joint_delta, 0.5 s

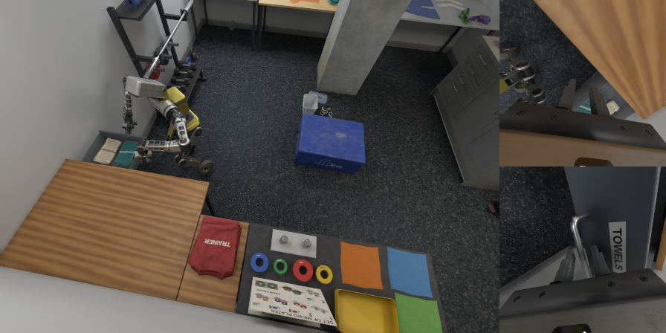R joints 43 77 -86 117 23 -15 -47, 407 -242 704, 59 45 -67, 54 40 74, 30. L joints 119 69 -112 116 -83 73 -63, 435 270 921, 26 -16 -95, 91 -30 30, 26. Torso joints 308. Base. Camera 436 1407 2361, -34 -34 -87, -73 68 2

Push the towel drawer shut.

R500503499500501503499470 B500500500
